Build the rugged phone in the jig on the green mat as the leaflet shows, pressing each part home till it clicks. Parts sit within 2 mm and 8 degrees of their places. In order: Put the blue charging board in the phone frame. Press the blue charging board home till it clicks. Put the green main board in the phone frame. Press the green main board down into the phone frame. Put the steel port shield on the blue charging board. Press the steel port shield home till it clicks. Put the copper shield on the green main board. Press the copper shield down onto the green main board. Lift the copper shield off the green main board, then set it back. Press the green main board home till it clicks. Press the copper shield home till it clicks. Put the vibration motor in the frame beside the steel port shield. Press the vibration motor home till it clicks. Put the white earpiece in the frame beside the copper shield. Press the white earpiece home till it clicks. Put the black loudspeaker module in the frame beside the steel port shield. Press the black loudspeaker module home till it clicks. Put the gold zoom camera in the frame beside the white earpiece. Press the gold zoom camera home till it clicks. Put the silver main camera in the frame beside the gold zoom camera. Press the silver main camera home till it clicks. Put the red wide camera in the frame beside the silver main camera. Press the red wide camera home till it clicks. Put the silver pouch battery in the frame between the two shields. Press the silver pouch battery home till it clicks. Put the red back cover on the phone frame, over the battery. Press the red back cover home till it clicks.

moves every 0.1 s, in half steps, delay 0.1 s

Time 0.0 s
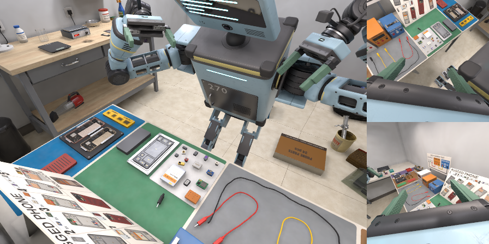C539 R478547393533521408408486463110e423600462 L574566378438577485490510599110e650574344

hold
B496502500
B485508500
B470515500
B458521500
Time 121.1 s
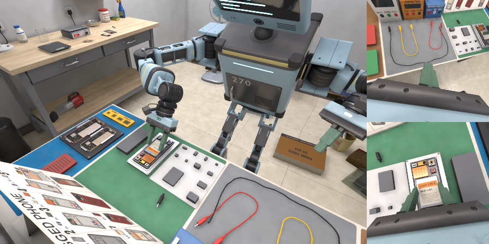C539 R471641384470586458418500558038e454593477 L592602343444577468450500587000e693588370

R500504500
R500510500
R500516500
R500520500
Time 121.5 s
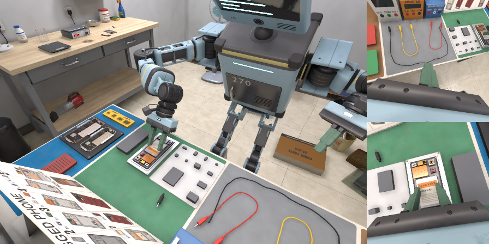C539 R471642384470586458418500558038e454594477 L592602343444577468450500587000e693588370

R498528501
R498534501
R498536501
hold
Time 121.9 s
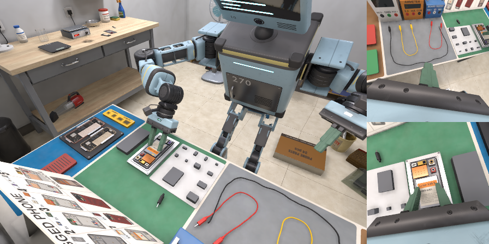C539 R471642384469585456418500558038e454594477 L592602344444576468450500587000e693588370

hold
R498526501
R498512501
R497488502e499484498
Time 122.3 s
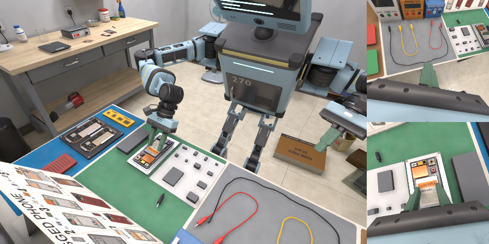C539 R471642384470585457418500558038e454594477 L592602343444577468450500587000e693588370

R495464506
R486448515
R475450527
R458460545502500499500
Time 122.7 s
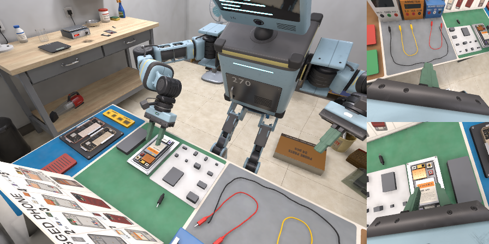C539 R468634387470586458418500558038e453589480 L592602343444576468450500587000e693588370

R444466560502500499540
R437466567502498499540
R435466571500498500540e490482586
R435466571500500500540e494482588
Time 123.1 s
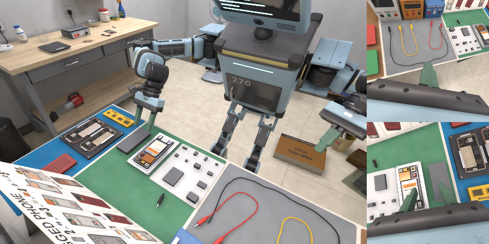C539 R456626401471586458418500557068e450586497 L592602343444577468450500587000e693588370

R435468571502500499540e499486584
R439472566502500499527
R446474556
R463482541
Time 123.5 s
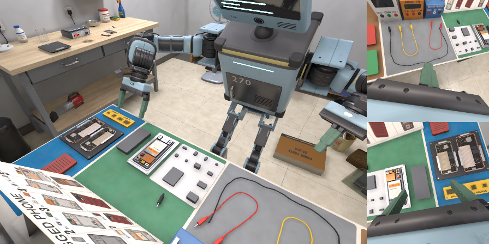C539 R443620415471586459418500557110e450584513 L592602343444577468450500587000e693588370

R477488523
R490494510
R495498503500500500500
hold
